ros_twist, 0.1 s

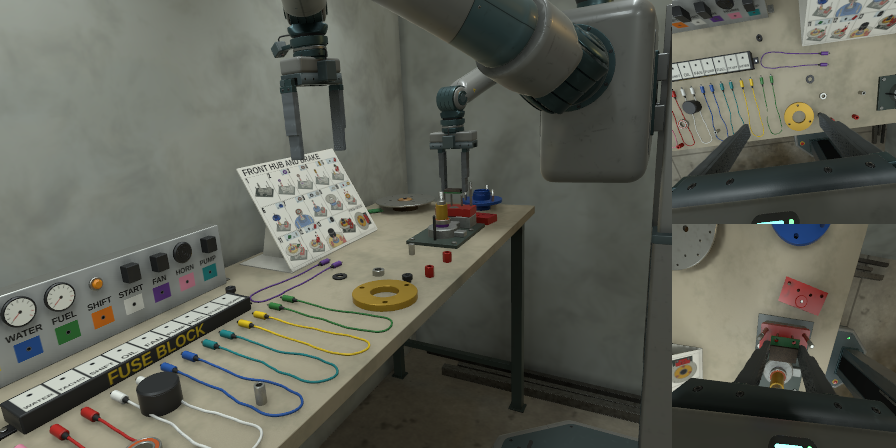R 443 -290 128, 0 0 -100, -100 0 0, 51. L 482 311 319, 0 0 -100, 0 -100 0, 128. Base. Camera -67 1048 394, 56 -79 -24, -82 -56 -9

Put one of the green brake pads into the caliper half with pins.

right_twist: {linear: {x: 0.000, y: 0.000, z: 0.000}, angular: {x: 0.00, y: 0.00, z: 0.00}}
right_gripper: {position: 0.041}
left_twist: {linear: {x: 0.000, y: 0.000, z: 0.000}, angular: {x: 0.00, y: 0.00, z: 0.00}}
left_gripper: {position: 0.128}
cmd_vel: {linear: {x: 0.000, y: 0.000}, angular: {z: 0.00}}
